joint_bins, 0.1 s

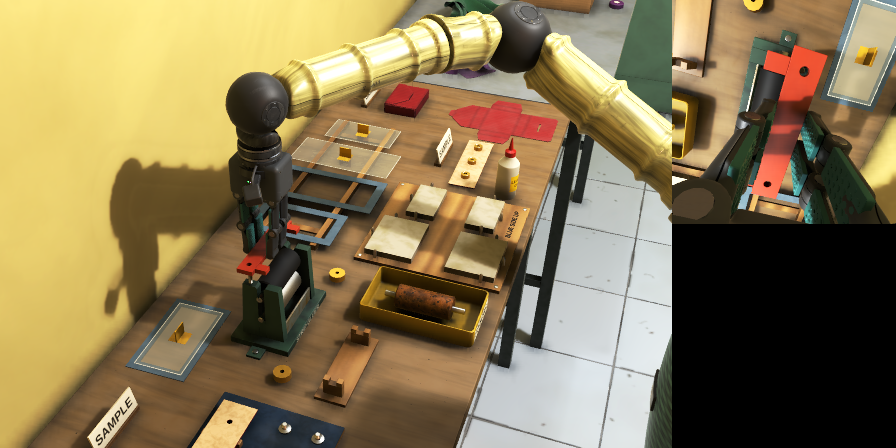R joints 116 23 76 84 114 89 -31, 799 0 158, 0 1 -100, 100 -1 0, 25. Torso joints 441. Camera 311 946 931, 30 -76 -58, -93 -37 0

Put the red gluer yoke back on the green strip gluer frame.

128 128 128 128 128 127 128 36 128
